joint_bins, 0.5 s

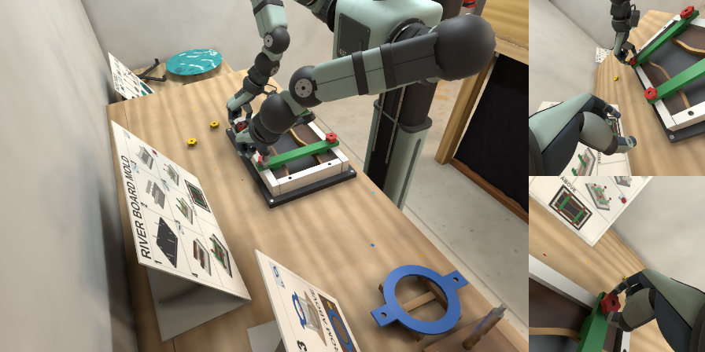R joints 128 1 48 121 59 16 36, 459 -64 91, 1 3 -100, 97 -23 0, 13, tips 4 21 103, 15 55 105, 6 38 52, -8 36 47. L joints 135 48 38 102 27 -33 -93, 500 197 171, 0 0 -100, -35 94 0, 24, tips 13 -14 105, 12 -65 106, 5 -37 62, -8 -34 55. Torso joints 744. Base. Camera 670 763 681, -22 -69 -69, -92 37 -7

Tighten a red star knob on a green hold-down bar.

127 132 129 129 128 132 122 0 131 128 128 128 128 128 128 128 128 128 128 128 128 128 128 127 128 127 128 77 128 128 128 128 128 128 128 128 128 128 128 128 127 128 128 128
